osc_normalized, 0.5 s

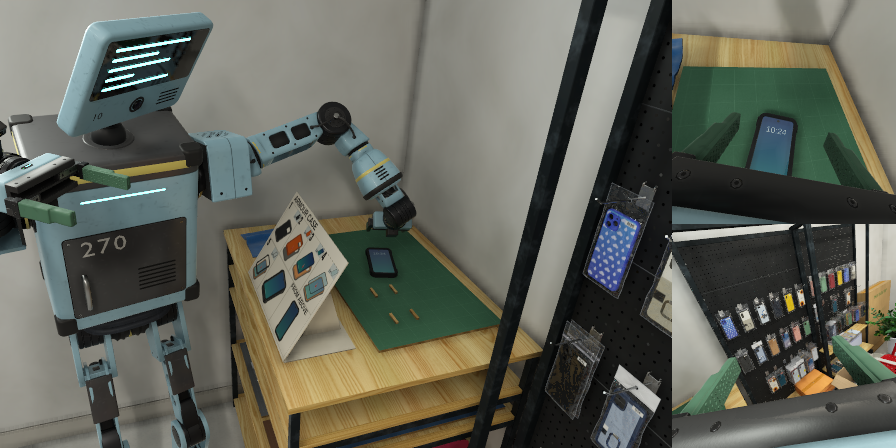R 451 -103 567, 74 67 -7, 67 -74 -3, 110. L 82 767 143, -67 38 -64, 50 87 0, 100. Base. Camera 1180 -206 884, -73 52 -45, 55 83 6

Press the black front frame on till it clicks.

done
